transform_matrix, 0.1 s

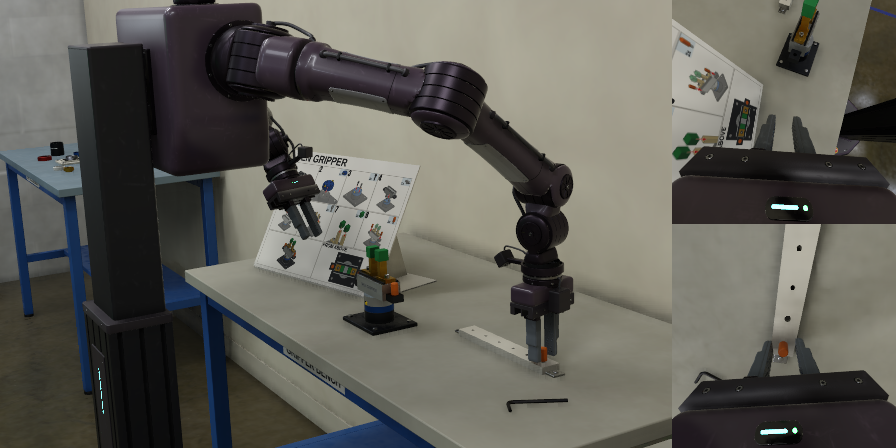R 474 -392 32, 0 0 -100, 97 23 0, 32. L 350 208 145, 14 -56 -82, -97 -26 1, 24. Base. Camera -551 -1636 621, 45 86 -22, 88 -47 -5
right matrix: -0.228 0.974 -0.001 0.474 0.974 0.228 -0.002 -0.392 -0.002 -0.001 -1.000 0.032; gripper: 0.032
left matrix: 0.216 -0.966 0.144 0.350 -0.790 -0.260 -0.555 0.208 0.574 0.006 -0.819 0.145; gripper: 0.024
base: 0.000 0.000 0.000

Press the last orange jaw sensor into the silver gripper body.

right matrix: -0.228 0.974 0.000 0.474 0.974 0.228 -0.002 -0.392 -0.002 0.000 -1.000 0.031
left matrix: 0.216 -0.966 0.144 0.350 -0.790 -0.260 -0.555 0.208 0.573 0.006 -0.819 0.145
